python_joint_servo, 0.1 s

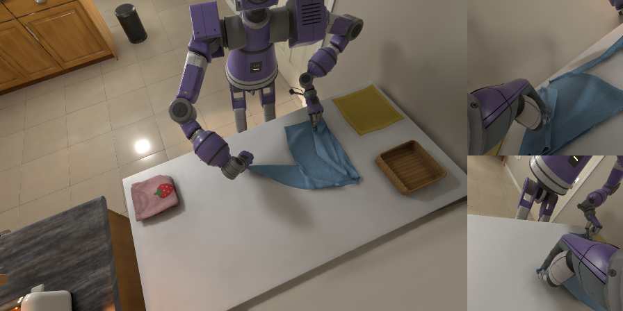R joints 82 32 -88 70 108 -84 -112, 420 -129 848, 0 -1 -100, -82 57 0, 0, tips 16 40 123, 17 55 124, 7 45 63, -10 44 56. L joints -28 59 -32 129 -68 -59 111, 242 261 835, 47 6 -88, -88 -11 -47, 0, tips 14 -42 123, 17 -55 124, 7 -45 63, -10 -43 56. Torso joints 493. Base. Camera 888 -149 1833, -47 -2 -88, 13 99 -9
right.servo_j([1.425, 0.552, -1.544, 1.228, 1.892, -1.459, -1.957])
right.gripper.move(0.000)
right.move_thumb(0.016, 0.040, 0.123)
right.move_index(0.017, 0.055, 0.124)
right.move_middle(0.007, 0.045, 0.063)
right.move_ring(-0.010, 0.044, 0.056)
left.servo_j([-0.484, 1.037, -0.561, 2.245, -1.191, -1.027, 1.935])
left.gripper.move(0.000)
left.move_thumb(0.014, -0.042, 0.123)
left.move_index(0.017, -0.055, 0.124)
left.move_middle(0.007, -0.045, 0.063)
left.move_ring(-0.010, -0.043, 0.056)
torso.move(0.493)
base.move(0.000, 0.000, 0.000)

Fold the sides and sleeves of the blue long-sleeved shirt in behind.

right.move_thumb(0.020, 0.072, 0.105)
right.move_index(0.023, 0.024, 0.106)
right.move_ring(-0.010, 0.044, 0.055)
left.servo_j([-0.476, 1.022, -0.568, 2.244, -1.192, -1.024, 1.923])
left.move_thumb(0.019, -0.069, 0.109)
left.move_index(0.022, -0.028, 0.109)
left.move_middle(0.006, -0.045, 0.063)
